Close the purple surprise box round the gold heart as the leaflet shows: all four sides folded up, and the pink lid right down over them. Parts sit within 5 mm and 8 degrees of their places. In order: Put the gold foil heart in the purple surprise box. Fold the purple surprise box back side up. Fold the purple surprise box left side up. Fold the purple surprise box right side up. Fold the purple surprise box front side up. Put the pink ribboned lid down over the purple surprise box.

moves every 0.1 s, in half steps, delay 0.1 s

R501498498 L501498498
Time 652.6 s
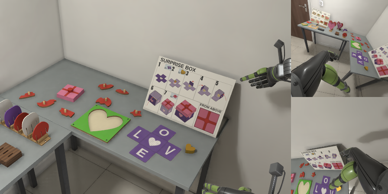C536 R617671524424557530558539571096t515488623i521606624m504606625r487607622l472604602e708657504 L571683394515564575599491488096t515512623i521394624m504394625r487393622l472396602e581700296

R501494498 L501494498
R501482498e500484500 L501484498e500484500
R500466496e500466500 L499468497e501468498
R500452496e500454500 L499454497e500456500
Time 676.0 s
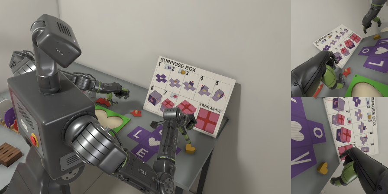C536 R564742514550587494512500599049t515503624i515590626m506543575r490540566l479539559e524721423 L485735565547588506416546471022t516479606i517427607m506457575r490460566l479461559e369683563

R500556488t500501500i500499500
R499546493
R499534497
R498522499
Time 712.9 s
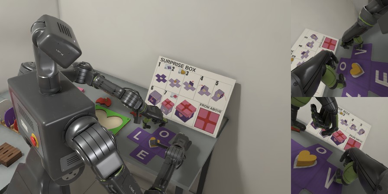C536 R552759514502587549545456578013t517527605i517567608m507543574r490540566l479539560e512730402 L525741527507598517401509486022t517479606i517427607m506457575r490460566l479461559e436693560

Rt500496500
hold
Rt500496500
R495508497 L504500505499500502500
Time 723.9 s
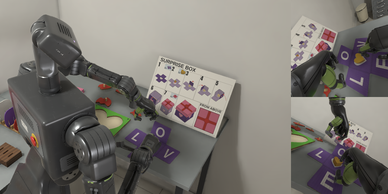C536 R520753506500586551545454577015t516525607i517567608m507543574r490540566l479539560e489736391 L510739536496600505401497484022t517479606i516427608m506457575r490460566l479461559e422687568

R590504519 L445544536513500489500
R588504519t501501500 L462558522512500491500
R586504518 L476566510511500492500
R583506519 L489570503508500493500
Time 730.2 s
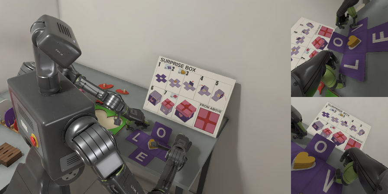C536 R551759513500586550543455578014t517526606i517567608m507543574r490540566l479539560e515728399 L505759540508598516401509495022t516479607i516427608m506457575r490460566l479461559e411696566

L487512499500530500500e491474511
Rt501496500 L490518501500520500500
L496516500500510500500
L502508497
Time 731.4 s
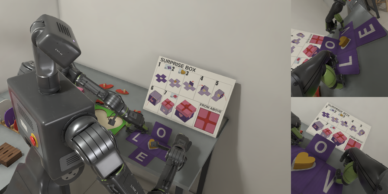C536 R551759513500586551543454578015t517525605i517567608m507543574r490540566l479539560e515728400 L506763539511598514402509517023t516480607i516427608m506457575r490460566l479461559e412692568

L503490495
Rt501493501 L503486495t501499499
Rt502492501 L503484495t501498499
L505482496
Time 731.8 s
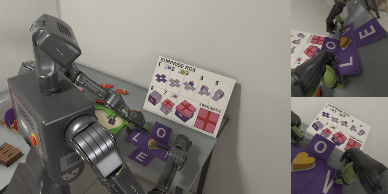C536 R551759514500586551543454578015t517525605i517567608m507543574r490540566l479539560e515728400 L506762538511598514402509517024t516481607i516427608m506457575r490460566l479461559e412692568

Rt502493501 L506480494
L506478494
Rt503493501 L506484494t501497499
hold
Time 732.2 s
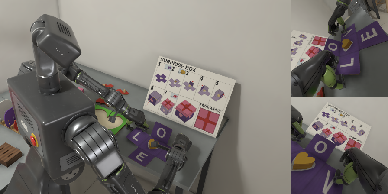C536 R551759513500586551543454578016t517524605i517567608m507543574r490540566l479539560e515728400 L506758538511598514402509518024t516481607i516427608m506457575r490460566l479461559e413690568

L503496495
Rt503493501 Lt502497499
hold
Lt502496499
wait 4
Lt502496498
hold
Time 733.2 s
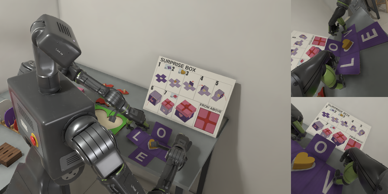C536 R551759513500586551543454578017t518523606i517567608m507543574r490540566l479539560e515728399 L506758538511598514402509518023t516480606i516427608m506457575r490460566l479461559e413690568

hold
L508486491t502496499
L513474489
L521464482
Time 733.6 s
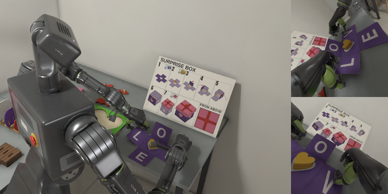C536 R551759513500586550543454578017t518523606i517567608m507543574r490540566l479539560e515728399 L507756538511598514402509518022t516479606i516427608m506457575r490460566l479461559e413690569

L526460478t503497500
L534460473
Rt503494501 L540466470e543490497
L544474467e548494492
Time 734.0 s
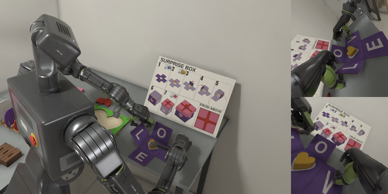C536 R551759513500586550543454578018t518522606i517567608m507543574r490540566l479539560e515728399 L513747533512598514402509518022t517479605i516427608m506457575r490460566l479461559e420686569

L544484467e548500488
Rt502494501 L544488467t501499501e548506483
L540496470t500500501e546508483
L537506470t499500501e543512481
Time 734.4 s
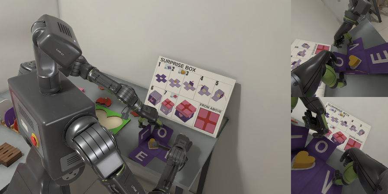C536 R552759513500586550543454578018t519522606i517567608m507543574r490540566l479539560e515728399 L522746527511598514402509518020t519477606i516427608m506457575r490460566l479461559e428687566

L534512473501500498500t499501500e537514479
L528516479t498501500
L520518484
L513514489
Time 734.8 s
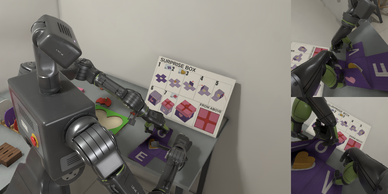C536 R552759513500586551543454578018t519522606i517567608m507543574r490540566l479539560e515728399 L529749522512598514402509518021t517478607i516427608m506457575r490460566l479461559e436690562

L507508492t499501500
hold
L497494501
L489474508t500500499
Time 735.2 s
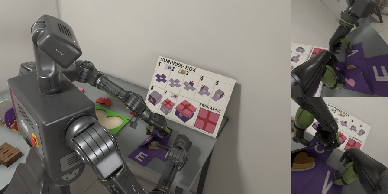C536 R552759513500586551543454578018t519522606i517567608m507543574r490540566l479539560e515728399 L530750521512598514402509518022t516479607i516427608m506457575r490460566l479461559e438691560

L480452516
L472436521
L469436522
L479458513
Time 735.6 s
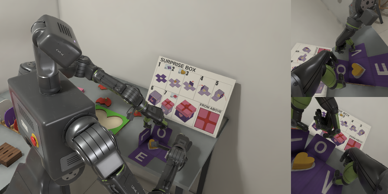C536 R551759513500586551543454578018t519522606i517567608m507543574r490540566l479539560e515728399 L525738525512598515402510518022t516479606i516427608m506457575r490460566l479461559e433685565

L491484504
Rt501494501
hold
hold
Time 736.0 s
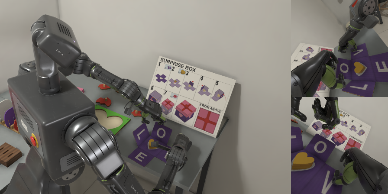C536 R551759513500586551543454578019t520521606i517567608m507543574r490540566l479539560e515728399 L524737526512598514402509518022t516479606i516427608m506457575r490460566l479461559e432684566

Rt502494501
hold
hold
Rt501494501
hold
Rt500496499
hold
Rt500494501
Rt500495501
hold
Rt501494501
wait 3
Rt501496499
hold
Rt501494501
Rt500495501
hold
Rt501494501
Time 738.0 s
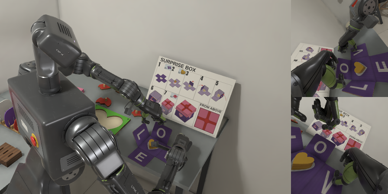C536 R551759513500586550543455578019t519521607i517567608m507543574r490540566l479539560e515728399 L524737526512598514402509518022t516479606i516427608m506457575r490460566l479461559e432684566

hold
hold
Rt501496500
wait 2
Rt501494501
Rt500494501
Rt501494501
hold
Rt501496500
Rt501494501
hold
Rt500494501
hold
Rt500496499
Le504492500
Le506474506
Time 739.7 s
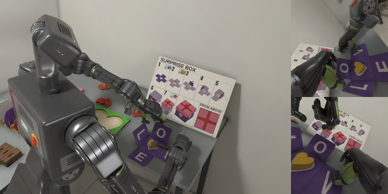C536 R551759513500586550543455578019t520521607i517567608m507543574r490540566l479539560e515728399 L524737526512598514402509518022t516479606i516427608m506457575r490460566l479461559e432684566

Rt500495501 L501498498e515456506
Le518450505
Rt501495501 Le516448504
Rt502494501 Le515452502
